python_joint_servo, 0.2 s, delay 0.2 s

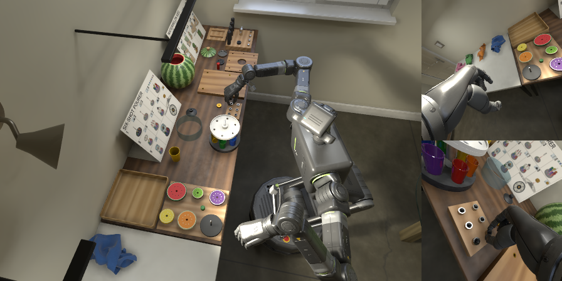R joints 103 115 -94 116 98 -54 -16, 341 -501 41, 0 0 -100, 97 25 0, 4, tips 15 32 124, 17 58 126, 7 43 72, -9 40 64, -21 39 57. L joints 126 70 -67 107 90 -103 36, 433 349 320, 0 0 -100, -100 0 0, 33, tips 15 -13 125, 15 -80 126, 6 -43 74, -10 -41 66, -22 -39 59. Torso joints 175. Base. Camera 567 596 1314, -5 -55 -83, -99 13 -3
right.servo_j([1.801, 2.005, -1.634, 2.029, 1.710, -0.941, -0.278])
right.gripper.move(0.004)
right.move_thumb(0.015, 0.032, 0.124)
right.move_index(0.017, 0.058, 0.126)
right.move_middle(0.007, 0.043, 0.072)
right.move_ring(-0.009, 0.040, 0.064)
right.move_little(-0.021, 0.039, 0.057)
left.servo_j([2.206, 1.222, -1.174, 1.874, 1.576, -1.798, 0.637])
left.gripper.move(0.033)
left.move_thumb(0.015, -0.013, 0.125)
left.move_index(0.015, -0.080, 0.126)
left.move_middle(0.006, -0.043, 0.074)
left.move_ring(-0.010, -0.041, 0.066)
left.move_little(-0.022, -0.039, 0.059)
torso.move(0.175)
base.move(0.000, 0.000, 0.000)

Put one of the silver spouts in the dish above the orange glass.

right.servo_j([1.805, 1.999, -1.542, 2.029, 1.738, -1.030, -0.255])
right.gripper.move(0.000)
right.move_thumb(0.017, 0.053, 0.117)
right.move_index(0.020, 0.036, 0.117)
right.move_middle(0.007, 0.043, 0.067)
right.move_ring(-0.010, 0.040, 0.059)
right.move_little(-0.020, 0.039, 0.054)
left.gripper.move(0.034)
left.move_index(0.015, -0.079, 0.126)
left.move_ring(-0.010, -0.040, 0.065)
left.move_little(-0.021, -0.039, 0.059)
